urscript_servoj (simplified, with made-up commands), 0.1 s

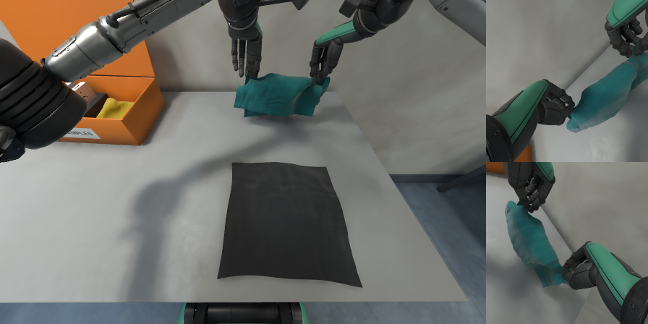R joints 101 49 -68 87 80 -73 10, 650 -208 146, -2 -2 -100, 90 44 -2, 0, tips 13 44 122, 17 56 125, 4 53 125, -13 49 122, -27 50 109. L joints 106 15 -73 76 59 -82 47, 655 -23 154, 0 1 -100, -98 20 0, 0, tips 18 -50 121, 26 -57 126, 4 -52 124, -13 -49 122, -28 -51 109. Torso joints 142. Base. Head 0 38. Camera 198 0 368, 60 0 -80, 0 -100 0
right: servoj([1.7671, 0.8615, -1.1955, 1.5150, 1.3884, -1.2759, 0.1772])
right: rq_move(255)
right: set_thumb([0.013, 0.044, 0.122])
right: set_index([0.017, 0.056, 0.125])
right: set_middle([0.004, 0.053, 0.125])
right: set_ring([-0.013, 0.049, 0.122])
right: set_little([-0.027, 0.050, 0.109])
left: servoj([1.8468, 0.2641, -1.2773, 1.3270, 1.0242, -1.4256, 0.8121])
left: rq_move(255)
left: set_thumb([0.018, -0.050, 0.121])
left: set_index([0.026, -0.057, 0.126])
left: set_middle([0.004, -0.052, 0.124])
left: set_ring([-0.013, -0.049, 0.122])
left: set_little([-0.028, -0.051, 0.109])
set_torso([0.142])
set_base([0.000, 0.000, 0.0000])
set_head([-0.0007, 0.6649])

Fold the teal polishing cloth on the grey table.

right: set_thumb([0.019, 0.071, 0.108])
right: set_index([0.019, 0.037, 0.117])
right: set_middle([0.005, 0.044, 0.120])
right: set_ring([-0.013, 0.048, 0.122])
right: set_little([-0.028, 0.051, 0.109])
left: set_thumb([0.020, -0.072, 0.108])
left: set_index([0.019, -0.037, 0.117])
left: set_middle([0.005, -0.045, 0.121])
left: set_ring([-0.013, -0.048, 0.122])
set_base([0.000, 0.000, 0.0001])
set_head([0.0012, 0.6654])
